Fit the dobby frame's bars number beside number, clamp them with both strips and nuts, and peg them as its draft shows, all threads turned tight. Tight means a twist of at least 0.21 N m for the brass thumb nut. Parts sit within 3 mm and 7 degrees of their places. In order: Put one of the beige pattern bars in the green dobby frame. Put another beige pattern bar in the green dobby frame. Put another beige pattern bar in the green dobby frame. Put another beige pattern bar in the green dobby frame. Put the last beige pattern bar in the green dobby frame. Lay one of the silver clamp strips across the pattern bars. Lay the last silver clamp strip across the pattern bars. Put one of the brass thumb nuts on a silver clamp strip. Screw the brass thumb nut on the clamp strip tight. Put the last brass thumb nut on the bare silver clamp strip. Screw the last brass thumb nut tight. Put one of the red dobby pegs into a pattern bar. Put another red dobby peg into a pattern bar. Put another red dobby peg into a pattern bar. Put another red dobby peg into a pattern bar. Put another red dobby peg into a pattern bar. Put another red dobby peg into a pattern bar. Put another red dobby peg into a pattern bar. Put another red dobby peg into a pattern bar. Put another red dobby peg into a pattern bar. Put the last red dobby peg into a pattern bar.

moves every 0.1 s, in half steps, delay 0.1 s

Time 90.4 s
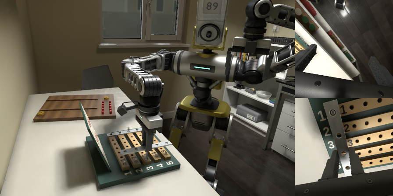C520 R503603402500600501460499592021e484551471 L585544431499600500590500457110e655507439

hold
hold
R500512500
R500524500
R498528502
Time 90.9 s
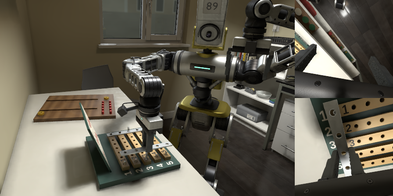C520 R503604402500600500460500592021e484552471 L585544431499600500590501457110e655507439

R500524500
R500522500
R500522500
R500522500
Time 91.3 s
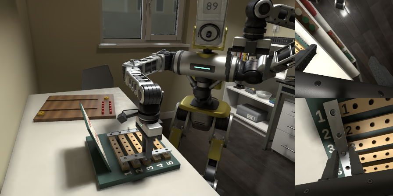C520 R503609402500600500460500592021e484554472 L585544431499600500590501457110e655507439

R500520500
R500512500
hold
hold
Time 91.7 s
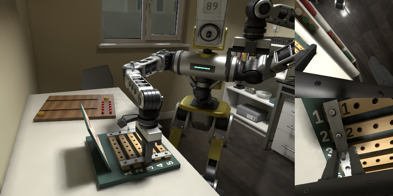C520 R503613402500600500460500592021e484556472 L585544431499600500590501457110e655507439

R500504500500500500510
R500504500500500500508
hold
hold
R500490502
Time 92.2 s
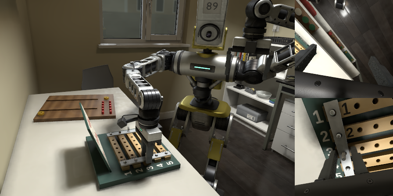C520 R503613402500600500460500592029e484556472 L585544431499600500590501457110e655507439

R500466502
R487448514498498500500
R465448538495494503500
R442466559495492505500
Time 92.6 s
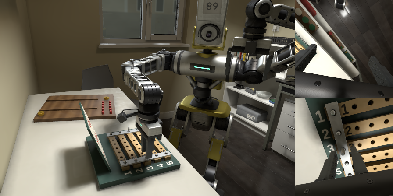C520 R501605404500600499459501591029e478552475 L586544431499600500590501457110e655507439

R429486575494490507500
R423502582494490507500
R421506583492490507500
R421506583492488507500
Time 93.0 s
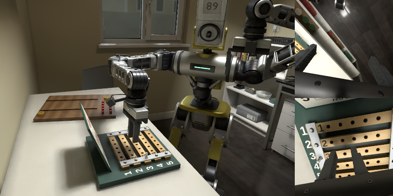C520 R486603420495600494452503588029e460552493 L585544431499600500590501457110e655507439

R423504582494488507500
R423504582494488507500
R421504581494490507500
R419504581494490507500e469496604
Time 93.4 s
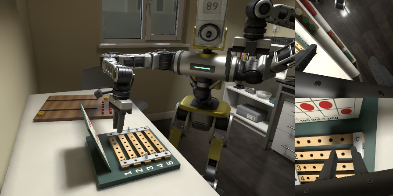C520 R471604435491599488446505584029e452552509 L585544431499600500590501457110e655507439

R416504576494490507500e480496604
R413504573494490509500e487498599
R409504570496490509500
R408504566496490507500
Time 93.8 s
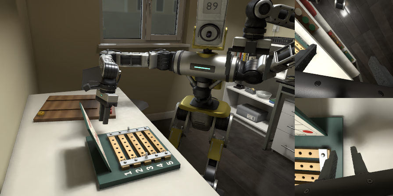C520 R451605453486597482438505579029e446552537 L585544431499600500590501457110e655507439

R405504561494490507500
R401504559494490507500
R400504556496492507500
R397502549496492509500
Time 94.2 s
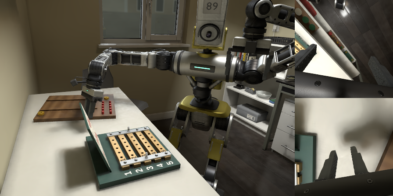C520 R430605466482596477433505574029e448552552 L585544431499600500590501457110e655507439

R396502545496492509500
R393502540496492507500
R392502536496492507500
R390504536496492507500
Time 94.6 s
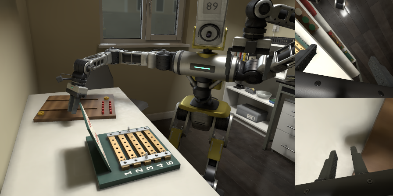C520 R408606476479594473428503570029e449553556 L585544431499600500590501457110e655507439

R390504534496492507500
R391502532496492507500
R393502530496494507500
R406502527496494507500e489500455
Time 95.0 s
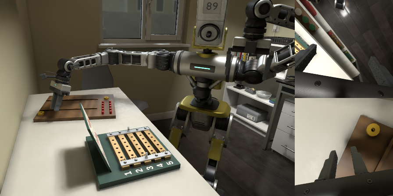C520 R384606483476592470424502565029e448554550 L585544431499600500590501457110e655507439

R426502521497494505500
R452498512
R481500504500500502500
R496500499
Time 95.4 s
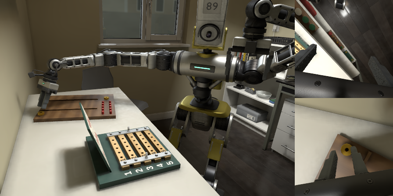C520 R371607487474591467422501563029e447554543 L585544431499600500590501457110e655507439

hold
hold
R498522500500500502510
R496540499
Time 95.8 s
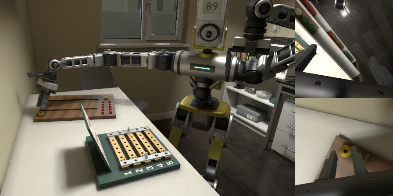C520 R371607487474591467423500563029e447554543 L585544431499600500590501457110e655507439

R496546499
R500538500
R500522500
hold
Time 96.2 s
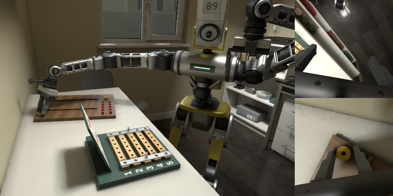C520 R370615487473590467423500563039e447557541 L585544431499600500590501457110e655507439

hold
hold
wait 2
R500500500502500500461
hold
